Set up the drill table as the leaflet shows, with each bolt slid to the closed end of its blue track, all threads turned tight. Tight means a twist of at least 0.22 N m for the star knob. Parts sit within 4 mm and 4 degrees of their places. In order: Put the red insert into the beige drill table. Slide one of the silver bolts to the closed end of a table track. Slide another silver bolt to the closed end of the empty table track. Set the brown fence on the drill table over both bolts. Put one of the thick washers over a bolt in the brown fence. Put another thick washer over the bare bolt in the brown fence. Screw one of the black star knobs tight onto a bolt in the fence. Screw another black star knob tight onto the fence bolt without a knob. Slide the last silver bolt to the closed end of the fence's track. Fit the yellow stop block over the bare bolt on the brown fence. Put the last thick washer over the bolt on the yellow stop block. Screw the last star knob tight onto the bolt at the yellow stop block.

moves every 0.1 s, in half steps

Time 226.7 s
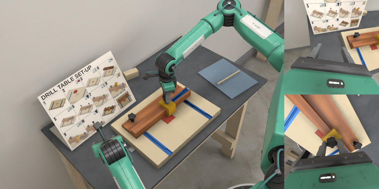C546 R509767499500600500489500599037e583688550 L442751428471567568592501538070e506755322

R498500498500614502500e495492495
R498500498502612502500
R500500498502614502500
R500500498499614504500e498494498
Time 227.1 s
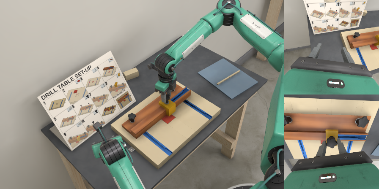C546 R509767499500600501566499575037e582686549 L442751428471567568592501538070e506755322

R500500498499616504500
R498500498499614504500
R498500498499612504500e495492495
R498500498497614504500
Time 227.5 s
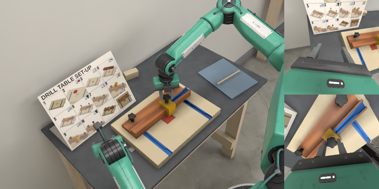C546 R509767499500600502600500501037e582684549 L442751428471567568592501538070e506755322

R498500500497614504500
R498500500499606504500e497492495
R498498500500568502500
hold
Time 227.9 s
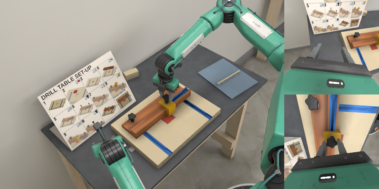C546 R509767499501600500582500443037e581682548 L442751428471567568592501538070e506755322

hold
hold
R500498500502450502510
R500498500500402502500
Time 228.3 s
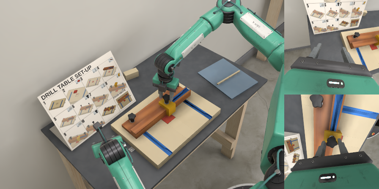C546 R508767498500600501593500464047e581682548 L442751428471567568592501538070e506755322

R502500500500384502500e501512504
R502500500500382500500
R502498498500382500500
R502498498500380500500
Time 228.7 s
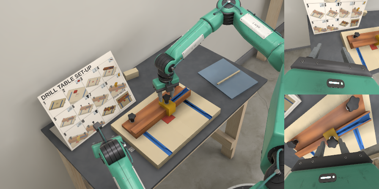C546 R508767498500600501587500548047e582685549 L442751428471567568592501538070e506755322

R502498500500380500500e498506500
R502498500500382500500
R502498498500380500500
R502500498500382500500
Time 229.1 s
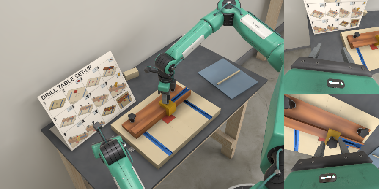C546 R509767499499600501518500598047e583687550 L442751428471567568592501538070e506755322

R502498500500382500500e496508499
R502498500500382500500
R502498498500380500500
R502500498500382498500
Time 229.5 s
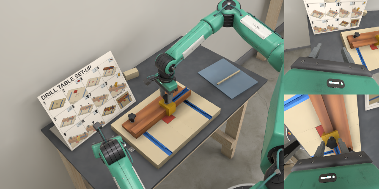C546 R509767498499600500437499577047e583689550 L442751428471567568592501538070e506755322

R502498500502380500500e494506497
R502498500500380500500
R502498498500380498500
R502498500500382498500e496508499
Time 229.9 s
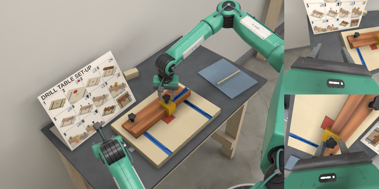C546 R508767498500600501400500500047e583690551 L442751428471567568592501538070e506755322

R502498500500382500500
R502498500500384500500
R502500498500382500500e494506497
R502498498500380498500
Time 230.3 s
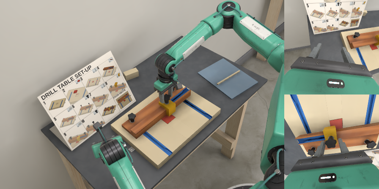C546 R508767499499600500436500423047e583691551 L442751428471567568592501538070e506755322

R502498498500382498500
R502498500500380500500
R502498500500382500500e498506500
R502498500500390500500
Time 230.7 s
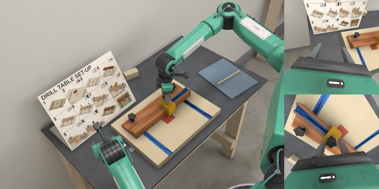C546 R509767499499600500517500402047e583693551 L442751428471567568592501538070e506755322

R502498498500430500500
R502500498502474500500
hold
R502498500500500500500
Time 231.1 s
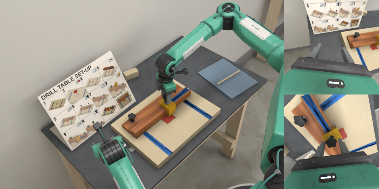C546 R508767498499600501538501407047e583693551 L442751428471567568592501538070e506755322

hold
R502498500
R502498498500508500483
R502498498500548500500
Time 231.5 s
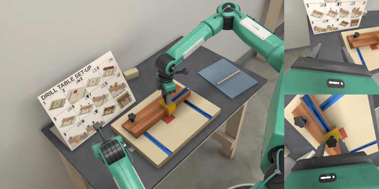C546 R509767499499600501532501405038e583693551 L442751428471567568592501538070e506755322

R502498498500592500500e493494495
R502498498500614502500
R502498498500618502500
R500498498500620502492e496496497
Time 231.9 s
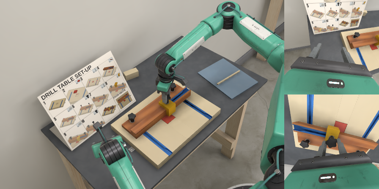C546 R509767499499600501452501412037e583692551 L442751428471567568592501538070e506755322

R500498498498620502500
R501498496498618502500
R501498496497620504500e498492498
R501498496499618504500
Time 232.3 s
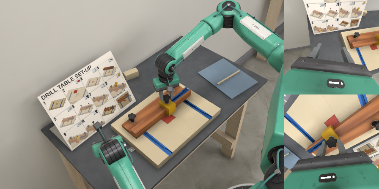C546 R509767499500600501402500482037e583690551 L442751428471567568592501538070e506755322

R498498498499618504500
R498498498499618504500
R498498498499620504500e496496497
R498498498499620504500
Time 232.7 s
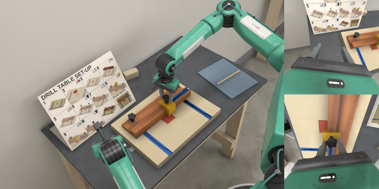C546 R509767499500600501423499564037e583689550 L442751428471567568592501538070e506755322

R498498498499618504500
R498498498500618502500e495492495
R498498500500618502500
R498498498500618502500
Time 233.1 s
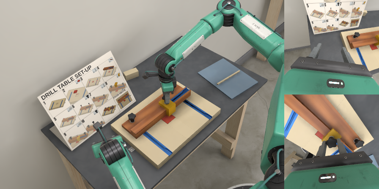C546 R509767499500600501500499600037e582688550 L442751428471567568592501538070e506755322

R498498498500620502500
R498498498500618502500e495490495
R498498498499620504500
R500498498501618504500
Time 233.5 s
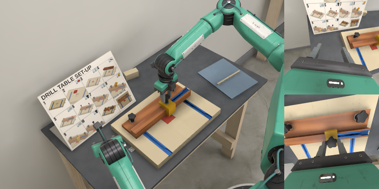C546 R509768499500600501577500564037e582686549 L442751428471567568592501538070e506755322

R500498498500618502500
R498498498500620502500e497488495
R498498498499620504500
R498498498499618504500
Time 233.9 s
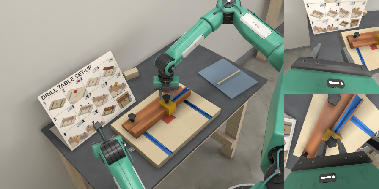C546 R509768499500600501598500482037e582684548 L442751428471567568592501538070e506755322

R498498498499612504500
R500498500500572502500
R500498500500526502500
hold
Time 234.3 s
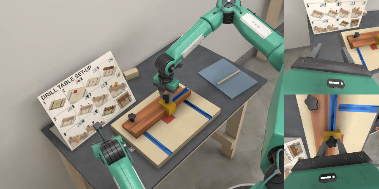C546 R509768499500600501582500443037e582683548 L442751428471567568592501538070e506755322

hold
R500498500500452502510e496500497
R500498500500402502500
R500498498500382500500
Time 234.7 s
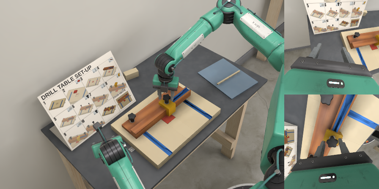C546 R508768499499600501599501485047e582683548 L442751428471567568592501538070e506755322

R504500499500384500500
R502498500500380500500e500508502
R502498500500380500500
R502498498500382500500
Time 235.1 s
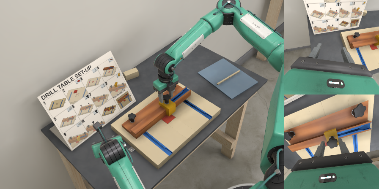C546 R508767499499600500575500566047e582685549 L442751428471567568592501538070e506755322

R502500498500382500500
R502498500500380500500e496508499
R502498500500380500500
R502498498502380500500
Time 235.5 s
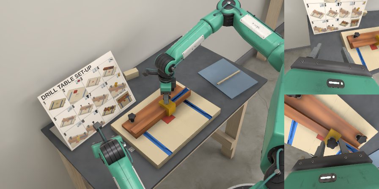C546 R508768499499600500496500600047e583687550 L442751428471567568592501538070e506755322

R502498498502382500500
R502498500500382498500e498506500
R502498500500380498500
R502498500500380500500
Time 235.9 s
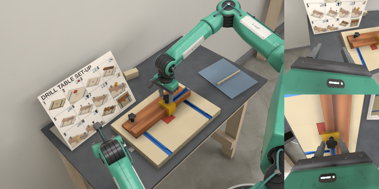C546 R508768499499600501421499561047e583689550 L442751428471567568592501538070e506755322

R502498498500382500500e496510499
R502498498500382498500
R502498498500380498500
R502500500500380500500e498506500
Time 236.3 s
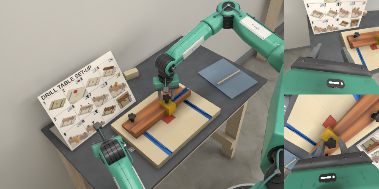C546 R508768498499600501402500478047e583691551 L442751428471567568592501538070e506755322

R502498500500382500500
R502498500500380498500
R502498500500382498500
R502498500500382500500e494506497
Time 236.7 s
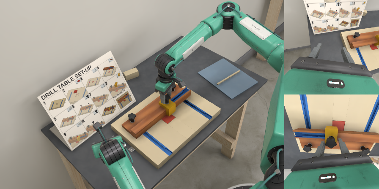C546 R508767499499600501454500411047e583692551 L442751428471567568592501538070e506755322

R502498498500380500500
R502498498500380500500
R502500498500390498500e494504497
R502500500500430500500
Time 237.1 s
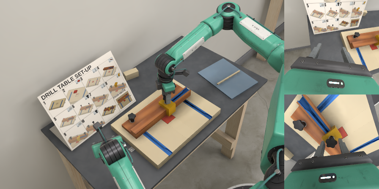C546 R508768499500600500534500406047e583693551 L442751428471567568592501538070e506755322

R502498500500474500500
R502498500
hold
R502498498502508500483
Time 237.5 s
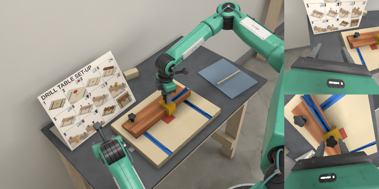C546 R508768499500600500538501407047e583693551 L442751428471567568592501538070e506755322

R502498498502548500500
R502498498500594502500
R502498500500616502500e496496497
R502498498500618502500
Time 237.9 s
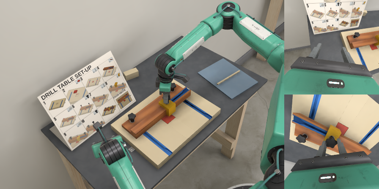C546 R509768499499600501472501404036e583692551 L442751428471567568592501538070e506755322

R502498498500620502493
R500498498498618502500e496496497
R501498496498618502500
R501498496498618502500
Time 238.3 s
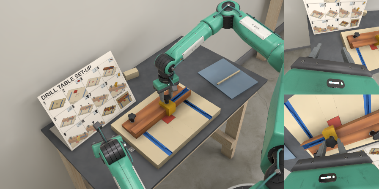C546 R509768499500600501408501460036e583691551 L442751428471567568592501538070e506755322

R501498496499620504500
R500498498499620504500e498494498
R498498498499618504500
R498498498499620504504
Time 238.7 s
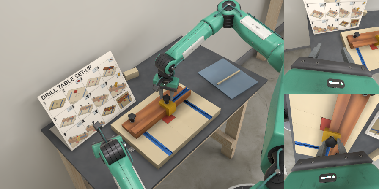C546 R509768499500600501411500545036e583690550 L442751428471567568592501538070e506755322

R498498498499620504500e498492498
R498498498500620502500
R498498498502618502500
R496498497502618502500
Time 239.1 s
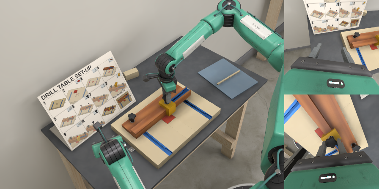C546 R509768499500600501478499597036e583688550 L442751428471567568592501538070e506755322

R496498497500618502500e495490495
R496498497499620504500
R496498497502620502500
R496498497502620502500
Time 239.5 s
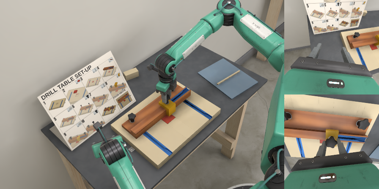C546 R509768499500600501561499579036e582687550 L442751428471567568592501538070e506755322

R496498497500620502500e495492495
R496498499499618504500
R498498500499618504500
R498500498499620504500e495494495
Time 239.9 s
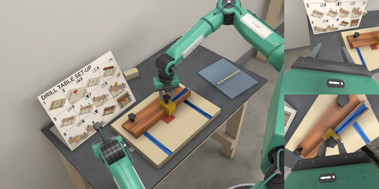C546 R509768499500600501600500503036e582685549 L442751428471567568592501538070e506755322

R498500498499620504500
R498498500499610504500
R498498500500570502500
hold
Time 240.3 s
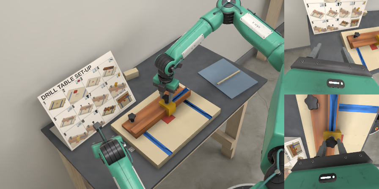C546 R509768498500600500582500443036e582683548 L442751428471567568592501538070e506755322

R500498500502504502500
hold
hold
R500498500500450502511e498502500
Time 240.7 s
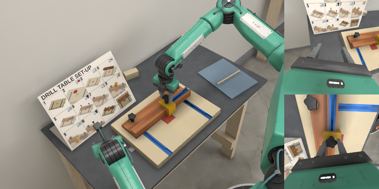C546 R509768498500600501584501445036e582683548 L442751428471567568592501538070e506755322

R500498500500402500500
R502498500500382500500
R502498500500382500500
R502498500500380500500e500510502
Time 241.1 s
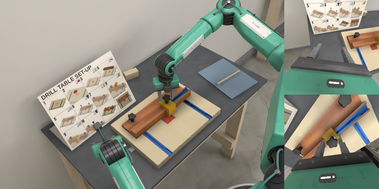C546 R508768499500600501596500528047e582685549 L442751428471567568592501538070e506755322

R502500500500380500500
R502498498500380500500
R502498498500382500500e496508499
R502498500500380500500
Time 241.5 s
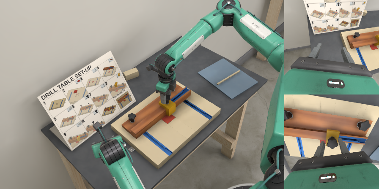C546 R508768499499600500539500592047e582687550 L442751428471567568592501538070e506755322

R502498500500382500500
R502500498500382500500
R502500498502380500500e494506497
R502498500502382500500
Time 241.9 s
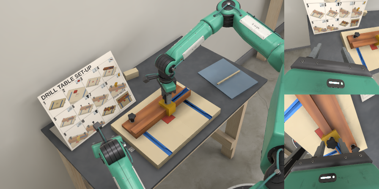C546 R508768499499600501454499589047e583689550 L442751428471567568592501538070e506755322

R502496498500382498500
R502498498500382498500
R502498500500382500500e498506500
R502500500500380500500
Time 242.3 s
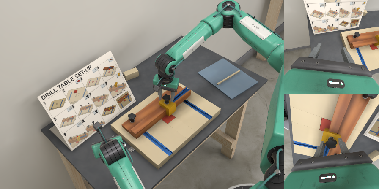C546 R508768499499600501402499521047e583690551 L442751428471567568592501538070e506755322

R502498500500380498500
R502498500500382498500e498504500
R502498500500382500500
R502498498500382500500
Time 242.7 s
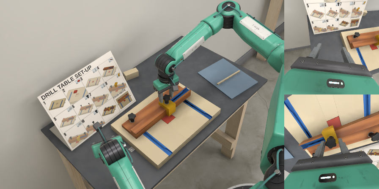C546 R509768499499600501421500438047e583691551 L442751428471567568592501538070e506755322

R502498498500380498500
R502498500500380498500e494502497
R502500500500382500500
R502498498500382500500
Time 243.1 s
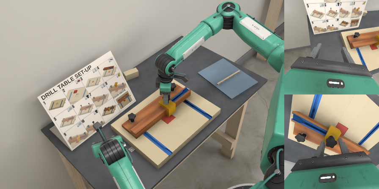C546 R508768499499600500497500400047e583692551 L442751428471567568592501538070e506755322

R502498498502390498500
R502498500502430500500
R502498500500472500500
R502498498
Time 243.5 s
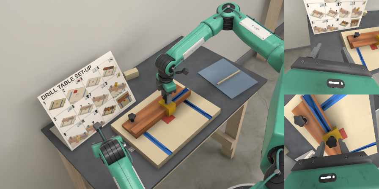C546 R509768499499600501539501408047e583694551 L442751428471567568592501538070e506755322

hold
hold
hold
R502498500500550500482e496494497
R502498500500598502500
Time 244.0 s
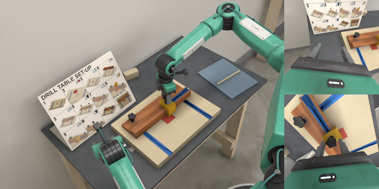C546 R509768499500600501527501404042e583693551 L442751428471567568592501538070e506755322

R502498500500618502500
R502498498500618502500e496498497
R502498498500620500500
R500498498500618502500e493496495
